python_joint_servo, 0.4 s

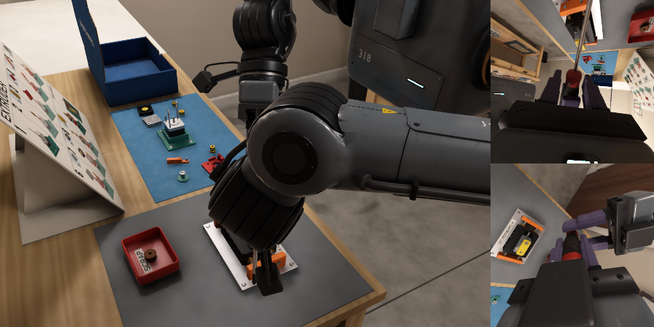R joints 136 9 -119 115 -27 4 60, 432 123 229, 30 51 -81, 48 65 59, 30. L joints 106 50 -103 99 -62 56 34, 441 140 206, -38 -67 -64, 87 -50 1, 40. Torso joints 524. Base. Camera 657 525 595, -36 -71 -60, -89 45 0
right.servo_j([2.380, 0.151, -2.082, 2.015, -0.476, 0.074, 1.044])
right.gripper.move(0.030)
left.servo_j([1.852, 0.866, -1.796, 1.725, -1.084, 0.976, 0.585])
left.gripper.move(0.040)
torso.move(0.524)
base.move(0.000, 0.000, 0.000)

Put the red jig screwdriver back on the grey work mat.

right.servo_j([2.380, 0.151, -2.081, 2.014, -0.476, 0.075, 1.044])
right.gripper.move(0.000)
left.servo_j([1.852, 0.863, -1.797, 1.722, -1.087, 0.979, 0.586])
left.gripper.move(0.000)
